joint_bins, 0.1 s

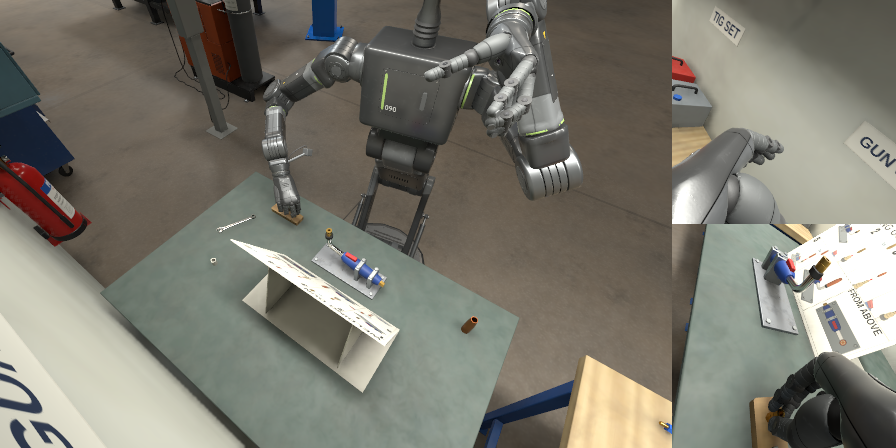R joints -11 54 -9 123 59 -57 -17, 324 -260 42, 0 0 -100, 71 70 0, 2, tips 15 37 125, 24 53 126, 6 54 127, -10 41 66, -21 39 60. L joints 91 24 -29 114 29 -112 115, 488 149 660, 76 -57 -31, -61 -79 -4, 96, tips 15 12 123, 21 -106 124, 4 -106 125, -13 -107 122, -28 -104 102. Torso joints 371. Base. Camera 916 159 878, -57 -25 -79, -42 91 1

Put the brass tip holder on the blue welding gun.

128 128 128 128 128 128 128 0 128 128 128 128 128 128 128 128 128 128 128 128 128 128 128 128 128 128 128 128 128 128 255 128 128 128 128 128 128 128 128 128 128 128 128 128 128 128 128 128 128 128
